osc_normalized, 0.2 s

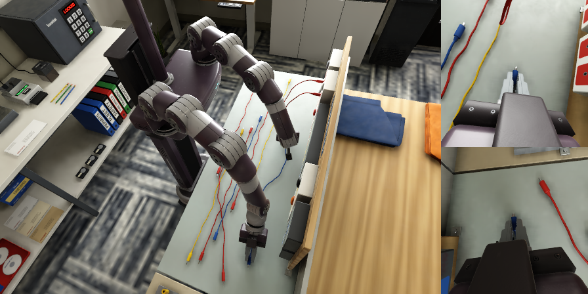R 472 -483 21, 7 -64 -76, -99 -12 2, 11. L 470 98 21, -10 64 -76, 99 16 0, 11. Base. Camera 537 -629 1031, -29 47 -84, 92 36 -12

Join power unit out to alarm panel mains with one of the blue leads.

[0.000, 0.027, 0.125, 0.001, 0.002, 0.038, 1.00, -0.002, -0.052, 0.139, -0.002, -0.002, -0.068, 1.00, 0.000, 0.000, 0.000]
